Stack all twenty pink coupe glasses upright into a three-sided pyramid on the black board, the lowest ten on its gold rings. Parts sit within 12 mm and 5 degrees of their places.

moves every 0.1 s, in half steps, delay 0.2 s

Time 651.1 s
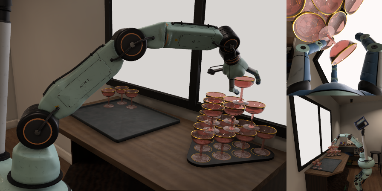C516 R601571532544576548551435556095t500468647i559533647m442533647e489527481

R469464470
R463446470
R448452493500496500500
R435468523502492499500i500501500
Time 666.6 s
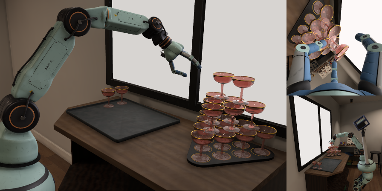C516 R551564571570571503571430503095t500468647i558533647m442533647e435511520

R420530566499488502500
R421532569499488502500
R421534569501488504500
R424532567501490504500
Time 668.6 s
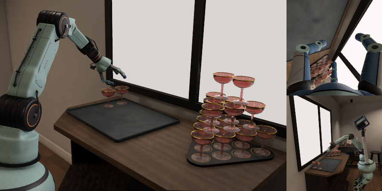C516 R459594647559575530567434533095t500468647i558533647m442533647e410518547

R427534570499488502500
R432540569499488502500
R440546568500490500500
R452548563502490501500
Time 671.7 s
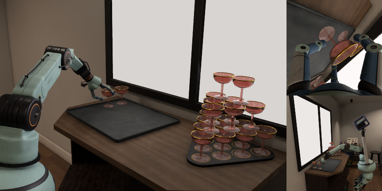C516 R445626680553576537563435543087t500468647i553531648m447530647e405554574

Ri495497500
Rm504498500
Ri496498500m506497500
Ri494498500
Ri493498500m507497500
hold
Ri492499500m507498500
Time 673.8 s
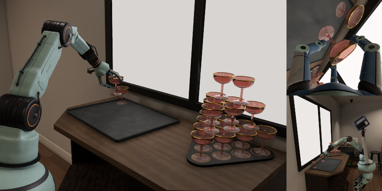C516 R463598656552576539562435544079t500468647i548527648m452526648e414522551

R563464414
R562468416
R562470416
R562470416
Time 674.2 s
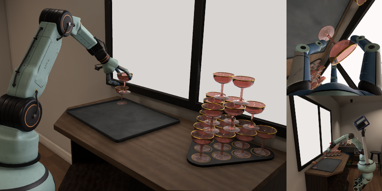C516 R477591637552576539562435544079t500468647i548527648m452526648e417512536

R563470414498502499500
R563472414498504499500
R565474415
R564474417500504500500
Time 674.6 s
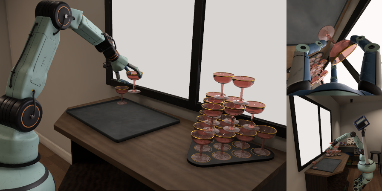C516 R493584616553576538562435544079t500468647i548527648m452526648e418506524

R565474415500506500500
R563474414500506500500
R563474414498506499500
R565476415498508499500
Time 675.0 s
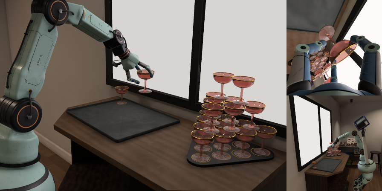C516 R505579600554576537563435542079t500468647i548527648m452526648e418502514

R564476417500508500500
R564476417500510500500
R565478415498510499500
R565478415498510499500
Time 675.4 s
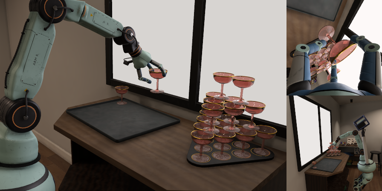C516 R519573581555576534566435538079t500468647i548527648m452526648e419501509

R567478415500508500500
R567480415500508500500
R569482414499506498500
R570482417499504498500
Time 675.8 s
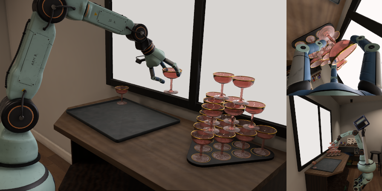C516 R534569562557576530568435534079t500468647i548527648m452526648e422501506

R570482417
R572486419500498500500
R576488420500496500500
R578492425499494498500
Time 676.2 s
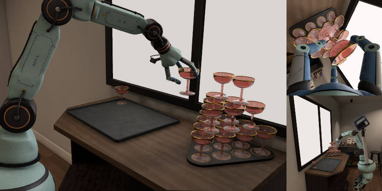C516 R552565542557576530568435535079t500468647i548527648m452526648e430504504

R578494433499490498500
R572498446501490498500
R561502462501494498500
R545504480500496500500
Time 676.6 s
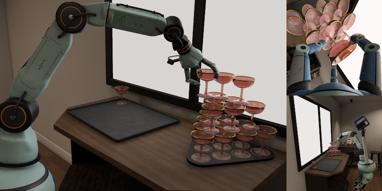C516 R566564529556576533565435539079t500468647i548527648m452526648e445511500

R531504493
R517502499
R508502502501500498500
hold
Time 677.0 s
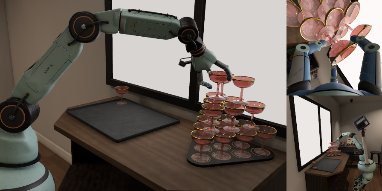C516 R574565526555576534565436541079t500468647i548527648m452526648e453517499

R499498502501500498500
R500498500
hold
R500500500
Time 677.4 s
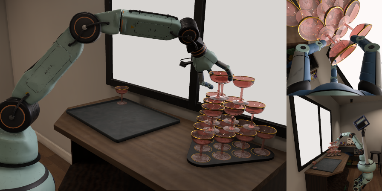C516 R574565527555576534564435540079t500468647i548527648m452526648e453517499

hold
R500502500
R503506503
R507512504
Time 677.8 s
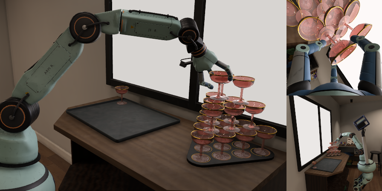C516 R574565527555576534564435540079t500468647i548527648m452526648e453517499

R509518505
R509522505
R507520504
R505514504
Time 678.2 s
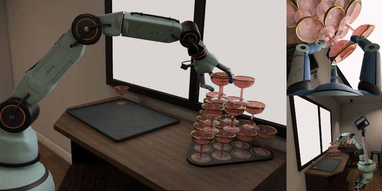C516 R576570528555576534564435540079t500468647i548527648m452526648e455519500

R502510501
R500506500
hold
hold
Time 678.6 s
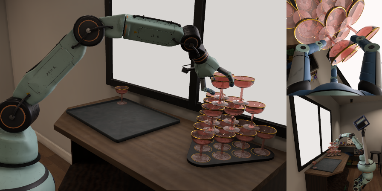C516 R577571528555576534564435540079t500468647i548527648m452526648e456519500

Ri506504500m494503500
hold
Ri506504499m494503499
Ri506503499m494504499
Ri505503499m495504499
hold
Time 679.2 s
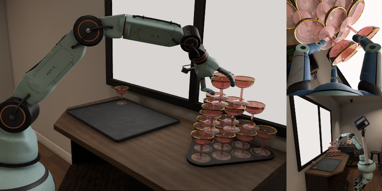C516 R577571528555576534564435540088t500468647i554531647m446529647e456519500

Rm498502500
hold
hold
R488494492
R473484484
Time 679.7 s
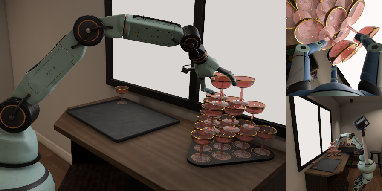C516 R577571528555576534564435540095t500468647i558533647m442533647e456519500

R463462479
R457446483
R448450508
R441462537501498498500
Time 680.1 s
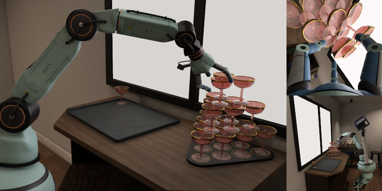C516 R569564525556575535564434540095t500468647i558533647m442533647e448513498

R438478563
R435492579502498499500
R435504585502496499500
R437512586501494498500
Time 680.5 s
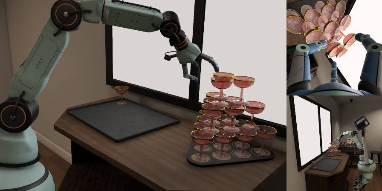C516 R556559537557574536562433540095t500468647i558533647m442533647e435505502

R439520588501494498500
R441524587502492499500
R443528587502492499500
R445528588502492501500
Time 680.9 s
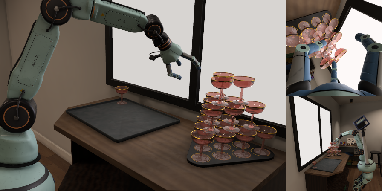C516 R542563556556573539559431542095t500468647i558533647m442533647e426502505

R447530587502492501500
R445532588502492501500
R445532586500492500500
R445532588500490500500
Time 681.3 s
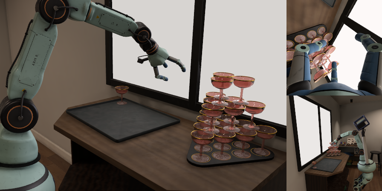C516 R530569575554572543557431544095t500468647i558533647m442533647e423502508

R445532588500490500500
R445530588500492500500
R442528589501492502500
R443528587501490502500
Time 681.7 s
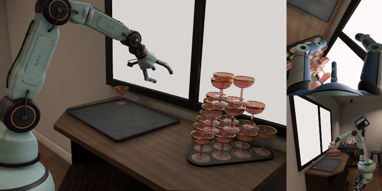C516 R518576595552572546553431548095t500468647i558533647m442533647e422503513

R443528587499490502500
R443528587498490501500
R442528589499490502500
R444528586499490502500
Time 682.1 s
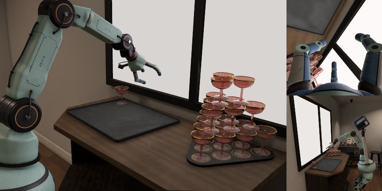C516 R504583617547573549551432553095t500468647i558533647m442533647e423506521

R444528586499490502500
R441528587500490500500
R441530587502490501500
R444532586502490499500
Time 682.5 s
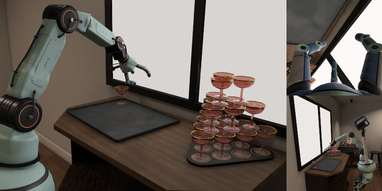C516 R491589636543574551547433557095t500468647i558533647m442533647e424512532

R445532586505490497500
R444532586505490497500
R444534586507492496500
R445536586508492494500
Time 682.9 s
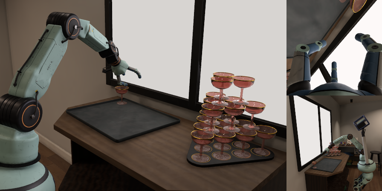C516 R479597655541572556542431558095t500468647i558533647m442533647e423519543

R445538586510490495500
R448540585510492495500
R453540582510492495500
R461540576507492496500
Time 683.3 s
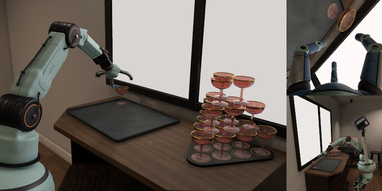C516 R468604672540568562537426557095t500468647i558533647m442533647e420530556

R477536558505494497500
R491526537505498497500
R499514516
R501506504
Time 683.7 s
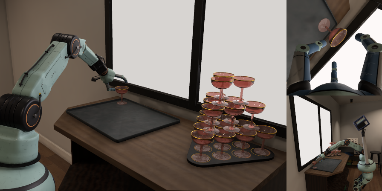C516 R462612685539564566533423555095t500468647i558533647m442533647e418541565

hold
R502500501
hold
hold
R503510503
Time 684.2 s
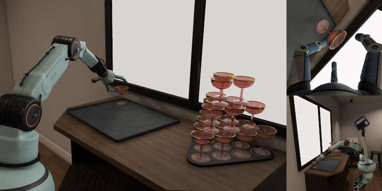C516 R462612686539564566533423555095t500468647i558533647m442533647e418542565

R505520510
R511536520
R515548525
R517548528
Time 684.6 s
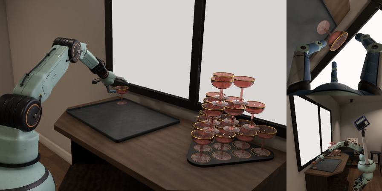C516 R463617688539564566533423555095t500468647i558533647m442533647e419547567

R517542528
R514530523
R511518518
R507510512
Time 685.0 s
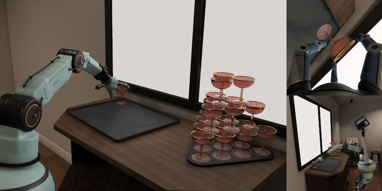C516 R467626694539564566533423555095t500468647i558533647m442533647e420559572

R502506507
hold
hold
hold
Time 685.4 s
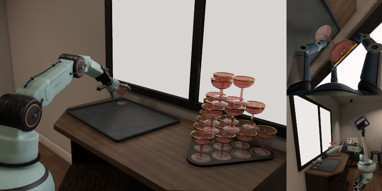C516 R468627695539564566533423554095t500468647i558533647m442533647e421563573

Ri494496501m506497501
hold
Ri494496501m506497501
Ri494497501m506497501
Ri495497500m505497500
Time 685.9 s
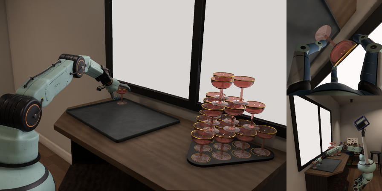C516 R468627695539564566533423554087t500468647i553530648m447531648e421563573

Ri496498500
Ri497499500m503498500
Ri497499500m504498500
Ri496498500m506497500
Ri495498500m506497500
Rm507497500
Ri494499500
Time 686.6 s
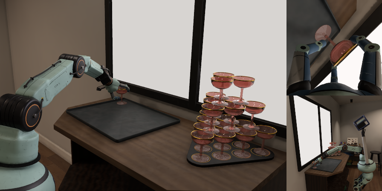C516 R468627695539564566533423554079t500468647i548527648m452527648e421563573

R500500500i493499500m507498500
R500494500
R500486500
R501470496
R505456491
R516440480500502500500
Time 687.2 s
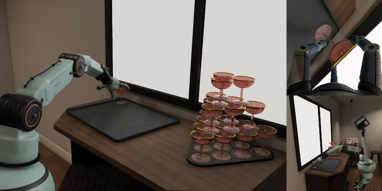C516 R468623695539564566533423555079t500468647i548527648m452526648e421561573

R528434469500504500500
R542428458500506500500
R550426452500506500500
R553426447500506500500
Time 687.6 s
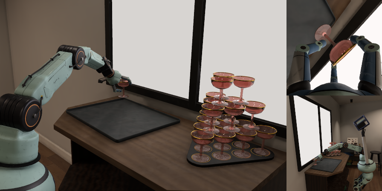C516 R474610689541563565534423553079t500468647i548527648m452526648e422549567

R556428444499508502500
R556430444499508502500
R557430442498508499500
R555434439498508499500
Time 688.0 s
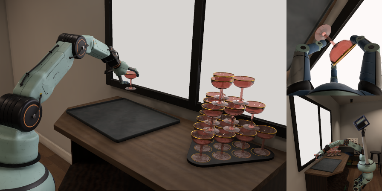C516 R486594677544563563537423551079t500468647i548527648m452526648e426536558

R552438436500510500500
R552442430500510500500
R553444426500510500500
R550446423500510500500
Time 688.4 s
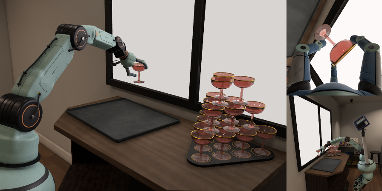C516 R498580662548563560540423549079t500468647i548527648m452526648e428526548

R548450420500510500500
R548456416498512499500
R548458414498512499500
R546460414500512500500
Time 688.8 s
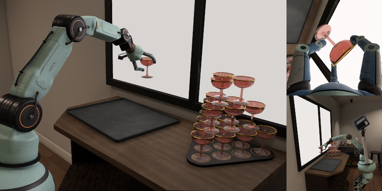C516 R510568642554563556544423545079t500468647i548527648m452526648e429517537

R547462412500512500500
R547464412500512500500
R547464410500512500500
R547466412498512501500
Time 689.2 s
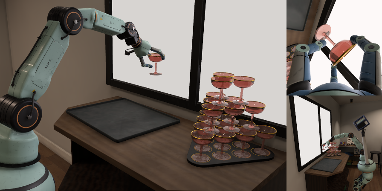C516 R520561625558563552547422542078t500468647i548527648m452526648e428510527

R549466412498512501500
R551468413500514500500
R551470411500514500500
R551470413498512499500
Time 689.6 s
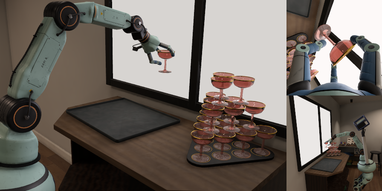C516 R532553603562564545552423537078t500468647i548527648m452526648e427507518

R551468411499512498500
R553472413500512500500
R553474413500514500500
R555474412500514500500
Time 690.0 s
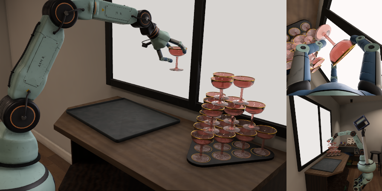C516 R544547583566564540555423532078t500468647i548527648m452526648e428505513

R555474414498512499500
R558476415498512499500
R560480416501514498500
R563484414501514498500
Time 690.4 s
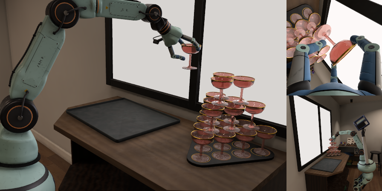C516 R556542564569564533558423527078t500468647i548527648m452526648e432506510

R564484417500512500500
R566490424498512499500
R568494431499512498500
R564498444501510498500
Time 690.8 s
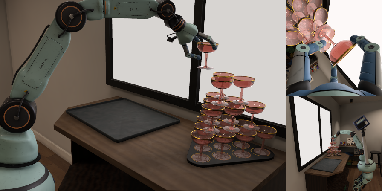C516 R569539548572564527560423522078t500468647i548527648m452526648e441510507

R556502458500508500500
R542506477
R530504490501502498500
R518502497501502498500
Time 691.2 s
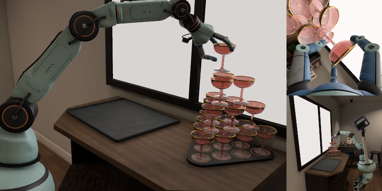C516 R581539539573564523561423519078t500468647i548527648m452526648e452517506

R506502500
R501500502
hold
hold
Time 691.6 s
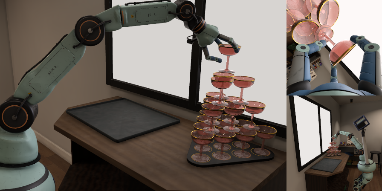C516 R583540538574564523561423519078t500468647i548527648m452526648e454519506

hold
R502502501
R506508502
R510516503
